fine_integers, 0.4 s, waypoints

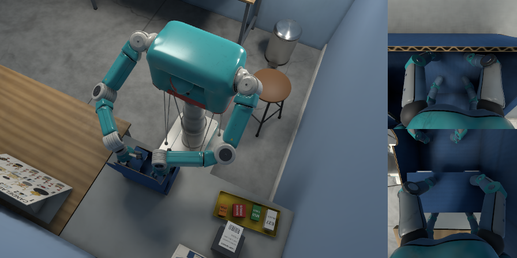R 500 -98 74, -1 27 -96, 74 -64 -19, 80, tips 0 -47 123, 50 0 123, 0 47 123, -49 0 123. L 468 50 15, 0 -1 -100, -75 66 -1, 60, tips 0 37 123, 36 0 123, 0 -36 123, -36 0 123. Base. Camera 806 362 1435, -40 -18 -90, -45 89 2
50028,-9842,7384,-26305,-11725,-1459,8030,0,-4664,12338,4975,0,12312,0,4705,12298,-4944,0,12304,46816,5023,1515,-12919,28616,-117,5962,0,3662,12332,3609,0,12307,0,-3640,12328,-3615,0,12303,0,0,0

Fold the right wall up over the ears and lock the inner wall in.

50223,-11445,3827,-28357,-12756,-1899,6555,0,-3008,12345,3224,0,12320,0,4698,12293,-5063,0,12304,46680,5056,-325,-12973,28751,-152,5877,0,3403,12331,3709,0,12408,0,-3804,12396,-4215,0,12503,16,0,4
